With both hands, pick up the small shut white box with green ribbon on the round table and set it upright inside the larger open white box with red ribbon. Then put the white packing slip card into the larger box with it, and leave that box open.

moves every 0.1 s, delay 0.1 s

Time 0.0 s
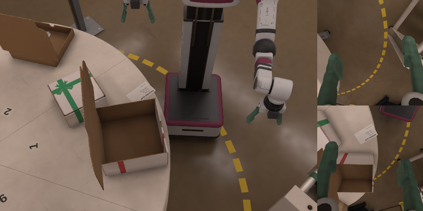C558 R478724486500600500600500495100e434670526 L600774400500600500600500495100e601737459

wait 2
L500499498498499500500
L501498496496499499500
L501498494494498498500
L501496491491497497500
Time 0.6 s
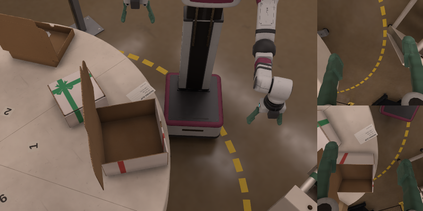C558 R478724486500600500600500495100e434670526 L600774399501600497600499496100e601738459

L501493488488496497500
L501490486485495497500
L503487486482494496500
L505483486480493496500
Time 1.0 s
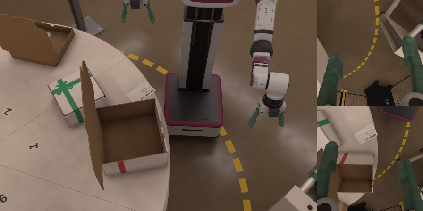C558 R478724486500600500600500495100e434670526 L600771394506598480600494502100e599741461

L506477486477493496500
L508470488475491496500
L511464492472490497500
L518460495469489495500
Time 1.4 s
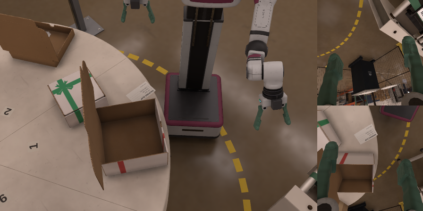C558 R478724486500600500600500495100e435670526 L603761388516585450598491517100e596747467

L525459499468489491500
L529457504468490487500
L529454511468491484500
L526453518472494478500
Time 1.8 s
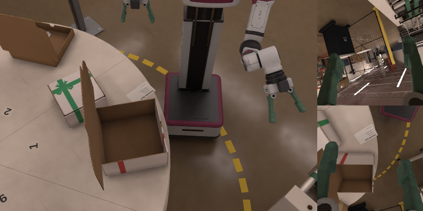C558 R478724486500600500600500495100e435670526 L613742388535550421593492536100e593755476

L518461520481499467500
L507478515493504453500
L495491507502507442500
L485495499506510438500
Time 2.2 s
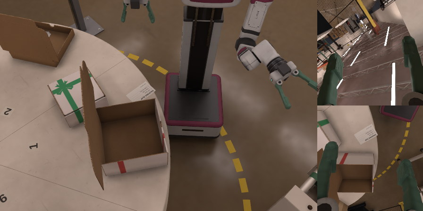C558 R478724486500600500600500495100e434670526 L621726396548506413581459542100e592762489

L475493490504512437500
L467492484501514437500
L461498484499516437500
L458509489498517438500
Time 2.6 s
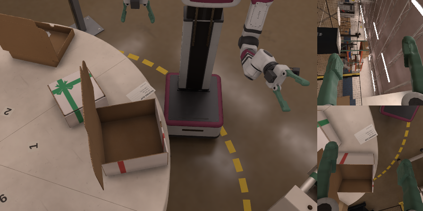C558 R478724486500600500600500495100e434670526 L611723392524476406518406529100e599766495

L458522495497518439500
L460533501496519440500
L464542508494521442500
L471551515493523446500
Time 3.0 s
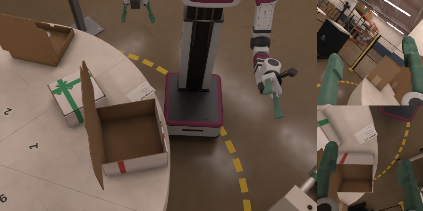C558 R478724486500600500600500495100e434670526 L592731390473474407443427537100e612767496

L480559521493525449500
L489562528494527453500
L497562534494529457500
L503559539494531461500
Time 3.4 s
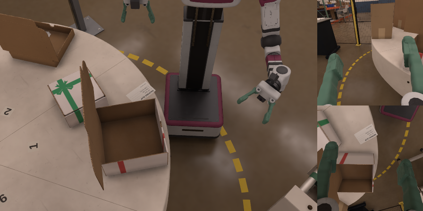C558 R478724486500600500600500495100e434670526 L582754399433503426426486566100e624765497

L496545540490534466500
L474523536482538471500
L452501529474541475500
L444490525470542478500
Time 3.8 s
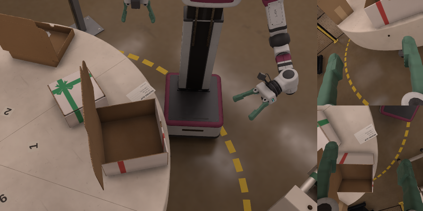C558 R479723486500600500600500495100e434670526 L577773415414534461471530591100e630762495

L449487523471540481500
L458487521473537484500
L468488520475534487500
L475490518478532488500
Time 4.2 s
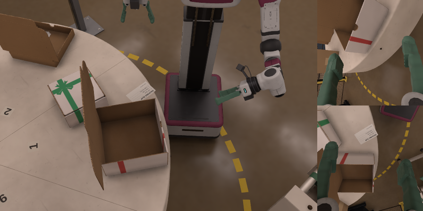C558 R478724486500600500600500495100e434670526 L555769425414551494535566567100e617760483

L480490515481528489500
L484491512484524491500
L487492510487521493500
L491493509490517494500
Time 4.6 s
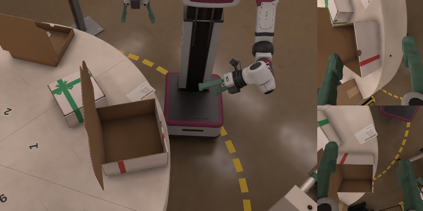C558 R478724486500600500600500495100e435669526 L546765432425566511566571524100e606755475

L494494507492513495500
L496496505494509497500
L498497503497506498500
L499498501499503499500
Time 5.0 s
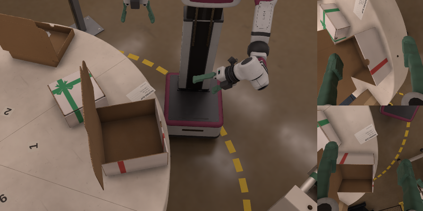C558 R478724486500600500600500495100e435670526 L542762435434573517574567500100e601753472

hold
hold
hold
R501500501
R504501500500501498500
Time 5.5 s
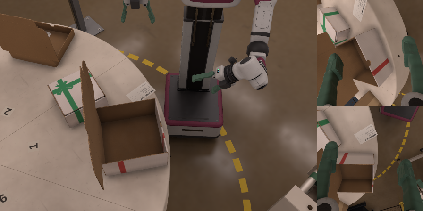C558 R478724486500600500600500495100e434670526 L542762435435574518575567498100e600752471

R510501500500501494500
R517502499500502490500
R524502498501504486500
R531501499502506482500
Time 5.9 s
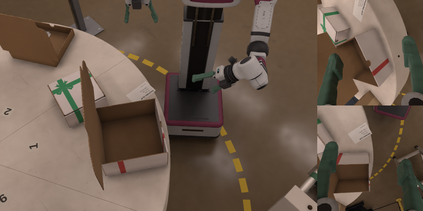C558 R483724486509600500599491493100e433672525 L542762435435574518574567498100e600752471

R538498498502508477500
R543493497503510473500
R545487494505513470500
R545479491508517467500
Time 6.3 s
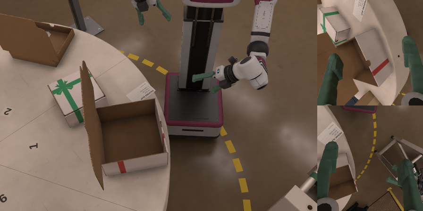C558 R498723485540592501590461481100e431678524 L542762435435574518574567498100e600752471

R543471487511520463500
R538465481513523461500e493535499
R528460473517527460500e496533502
R515457464521530458500e496535504
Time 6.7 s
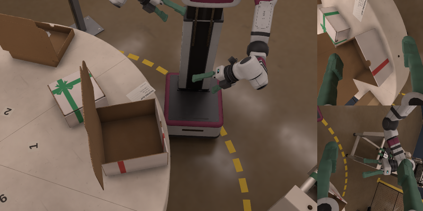C558 R516712480580559495550429450100e429688523 L542762435435574518574567498100e600752471

R500460456525532457500e498538508
R483469449529534457500e500539511
R467482444534536457500e502540514
R452501444538537457500e505539518 L500500500
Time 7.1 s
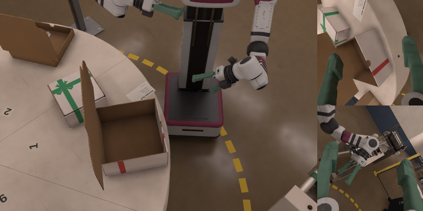C558 R517695462593511465475448418100e428703526 L542762435435574518574567498100e600752471

R441523447543537457500e507539521
R434548455549536455500
R433572467556535450500
R438592482561535443500
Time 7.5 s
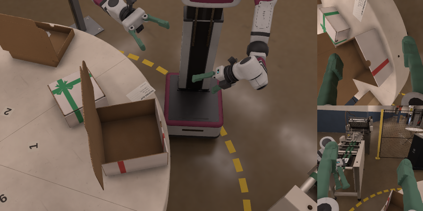C558 R493704439562497422427535441100e431719535 L542762435435574518574567498100e600752471

R450600499560535441500
R465597513555534444500
R480588523549533449500
R491577528543533455500
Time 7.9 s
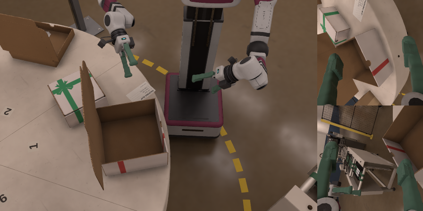C558 R471745436531537412485593534100e439734544 L542762435435574518575567498100e600752471

R498564528537533462500
R500546522529532472500
R500529515521530481500
R499520510516529486500
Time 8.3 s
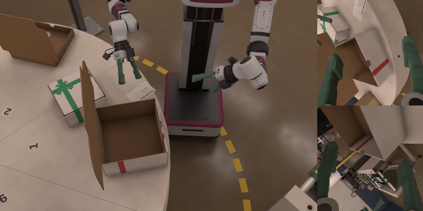C558 R469773448522567429558550565100e451749547 L542762435435574518575567498100e600752471

R499515508513529489500
R500513509512528490500
R502511510511526490500
R503509511509523490500
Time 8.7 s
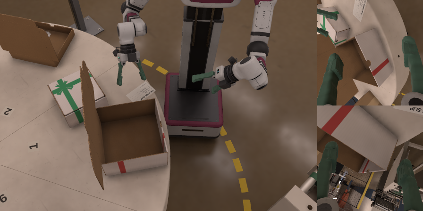C558 R469781452507578438589523540100e466762543 L542762435435574518575567498100e600752471

R504507511508521492500
R505507510508519493500
R505505509507516494500
R504504508505513495500
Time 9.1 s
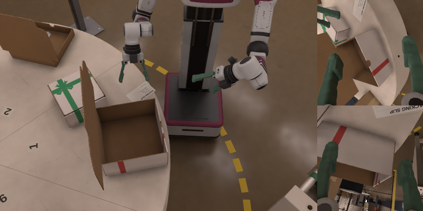C558 R471785457500586448599507511100e478768539 L542762435435574518575567498100e600752471

R504503506504509496500
R503502504503506497500
hold
hold
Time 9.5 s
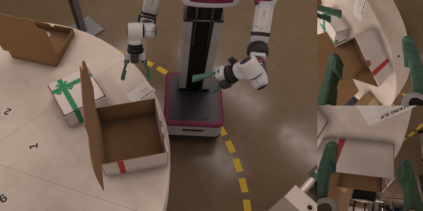C558 R473787460498589454600500495100e484770537 L542762435435574518574567498100e600752471

R499516501506500500460
R499532503512500499460
R499537503514500499460
R499536503514500499500
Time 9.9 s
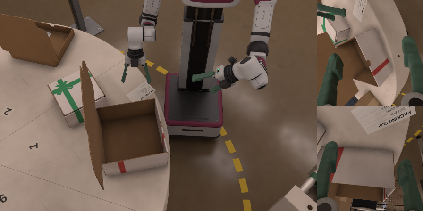C558 R473794461498593462600500495100e485770535 L542762435435574518574567498100e600752471

R499535504513500500460
R500533504511500500460
R500529502506500500462
R500524500
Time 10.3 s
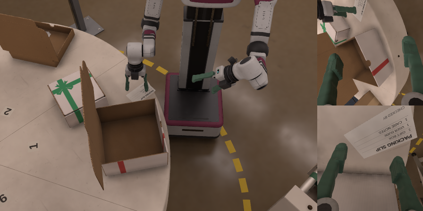C558 R472810462499598481600500495070e488771530 L542762435435574518575567498100e600752471

R500518501
R500512501
R500509500
R500508500
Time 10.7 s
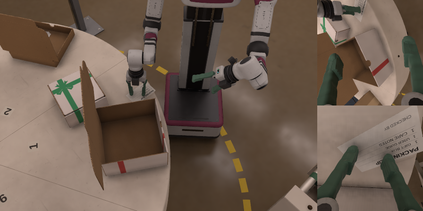C558 R472818463499598483600500495041e490771530 L542762435435574518574567498100e600752471

hold
R500503500
hold
hold
R495503511
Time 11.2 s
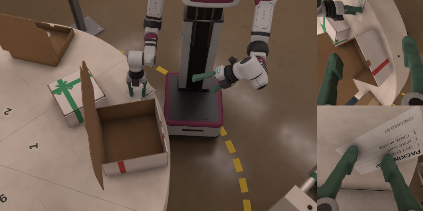C558 R472820462499598482600500495040e490771530 L542762435435574518574567498100e600752471

R489503521500501500500
R487503527501502500500
R487503529501502500500
R487503528501502500500
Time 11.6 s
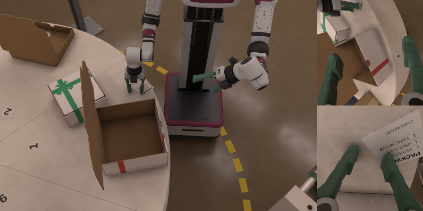C558 R469819469499598482600500493041e487770537 L543762435435573518574567498100e600752471

R488503528501502500500
R489503529
R489503529500502500500
R490503529
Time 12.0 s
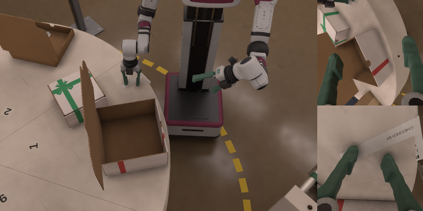C558 R464819480498598482600500491040e482767549 L542762435435573518574567498100e600752471

R491503529501502500500
R491503529
R491503530502502500500
R491503531
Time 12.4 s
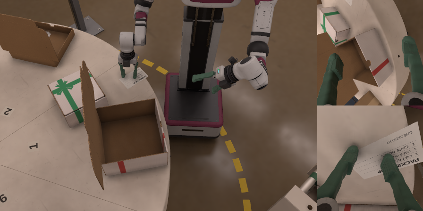C558 R460819491498598482599500488041e478761560 L542762435435573518574567498100e600752471

R493503528500501500500
R495503518
hold
R499503504
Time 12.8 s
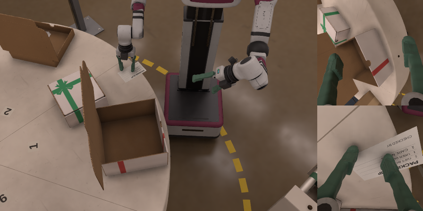C558 R457819501498598482599500486040e475755569 L542762435435573518574567498100e600752471

hold
hold
R500496500501502500500
R500487497500503500500
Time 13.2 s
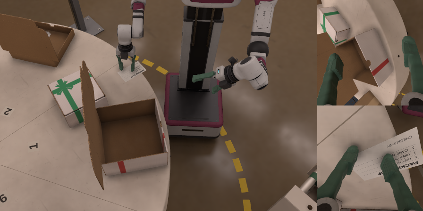C558 R457820502497598482599500486040e475754570 L542762435435573518574567498100e600752471

R502480485498506501500
R504481476498511503500
R505483467497514504500
R505483462496516504500
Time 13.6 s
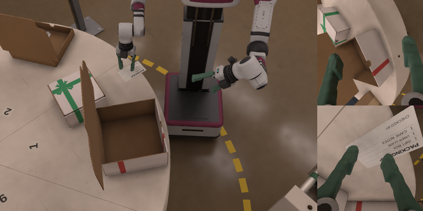C558 R458813496494598481597502476041e476757567 L542762435435574518575567498100e600752471

R505482461495517504500
R505482461495518503500
R505482462496518503500
R505482463496517503500
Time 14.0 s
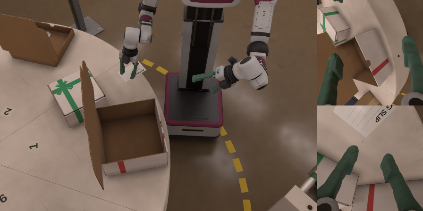C558 R461805479483596477587504452041e485767549 L542762435435574518575567498100e600752471

R506481464496517503500
R506480464496518504500
R507478464496518504500
R507476465495517504500
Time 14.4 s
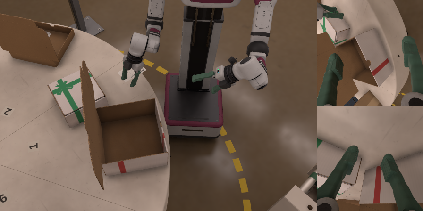C558 R463796463472593477571504430041e494772528 L542762435435574518575567498100e600752471

R508476465495517504500
R509476465496517504500
R510479466497518504500
R511485467497518504500
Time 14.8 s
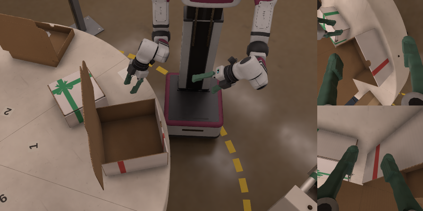C558 R467786448461590480550502413041e501769507 L542762435435574518575567498100e600752471

R512492468497517503500
R512498470497517503500
R508501480498512502500
R503501492499505501500
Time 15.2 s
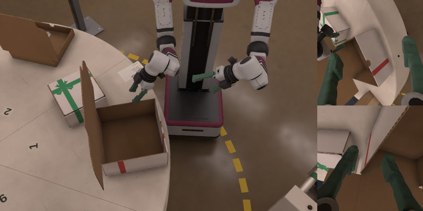C558 R472781434452587489524501403041e507762492 L542762435435574518575567498100e600752471

hold
hold
hold
hold
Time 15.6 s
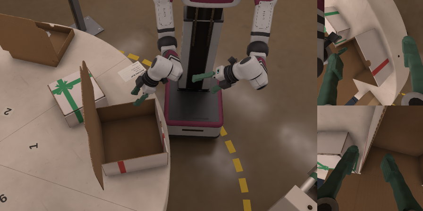C558 R473782432451586490519500402041e507761490 L542762435435574518574567498100e600752471

R500511500500499500497
R500522501500499500493
R500524501
R500522501500500500490
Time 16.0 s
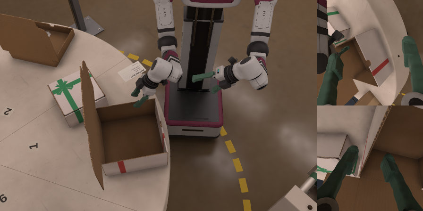C558 R473787432451586490520500402041e507762492 L542762435435574518574567498100e600752471

R501521500
R501520500
R500512500
hold
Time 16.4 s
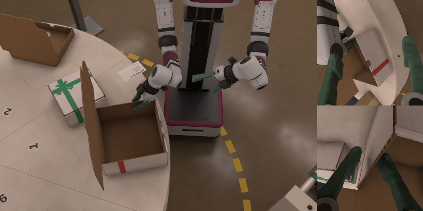C558 R473796432451586490520500402031e508764494 L542762435435574518574567498100e600752471

hold
hold
R500500501500500500470
hold
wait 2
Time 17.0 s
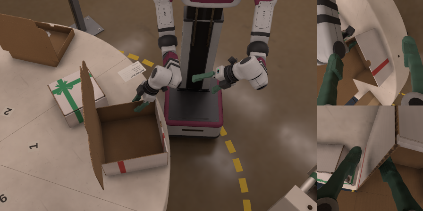C558 R473797432451586490520500402031e508764495 L542762435435574518574567498100e600752471

hold
hold
hold
hold
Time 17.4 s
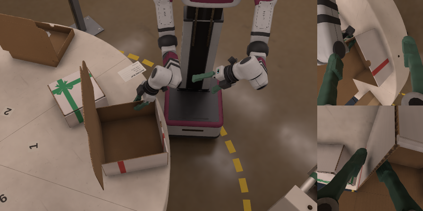C558 R473797432451586490520500402009e508764495 L542762435435574518574567498100e600752471

hold
hold
hold
hold
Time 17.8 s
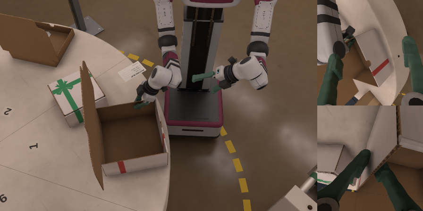C558 R473797432451586490520500402002e508764495 L542762435435574518574567498100e600752471

hold
hold
R496499495500494500500
R491499489500487500500
R489500487500485500500
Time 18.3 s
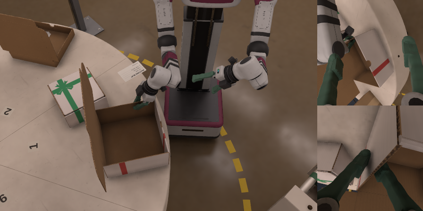C558 R472797430452587487526500403002e507764495 L542762435435573518574567498100e600752471

R490500488500486500500
R491500488500486500500
R492500487500485500500
R493499486500485500500
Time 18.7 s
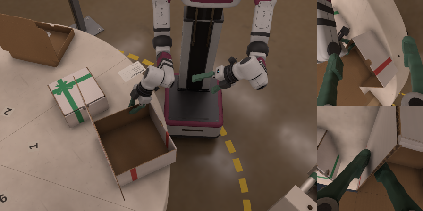C558 R467797425455587477547501411002e502764495 L542762435435574518574567498100e600752471

R494499485500485500500
R494500485500486500500
R495500485499486500500
R496499485500485500500
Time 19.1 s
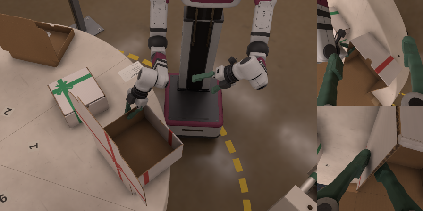C558 R465797418462587468565500424002e497764494 L542762435435574518574567498100e600752471

R497499485500485500500
R498500484499486500500
R498500484500486500500
R499499484500486500500
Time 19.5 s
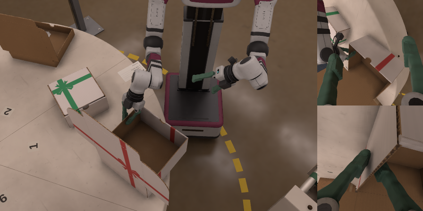C558 R464797411470587460580500440002e492762492 L542762435435574518574567498100e600752471

R500499484500485500500
R501500485500485500500
R502500485500486500500
R504499485500486500500
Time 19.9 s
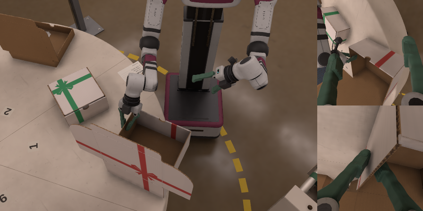C558 R464797404479587455591500460002e488759488 L542762435435574518574567498100e600752471

R504499485500485500500
R504500485500486500500
R506500485500486499500
R506499486500486500500
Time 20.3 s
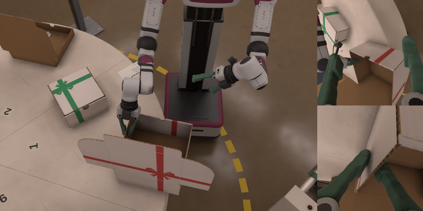C558 R466797397490587451598500480002e486756484 L542762435435574518574567498100e600752471

R506499488500487500500
R504500492500492500500
hold
hold
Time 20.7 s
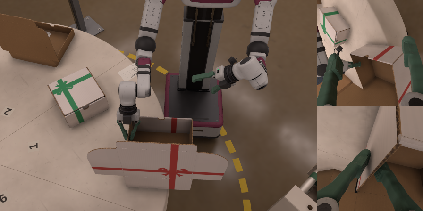C558 R468797392498587450600500496002e484752479 L542762435435574518574567498100e600752471

hold
R500499501499500500512
hold
hold
hold
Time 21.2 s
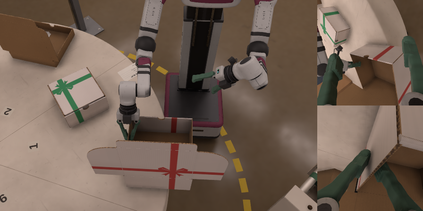C558 R468797393498587450600500495002e484752480 L542762435435574518574567498100e600752471

hold
R500500500
hold
hold
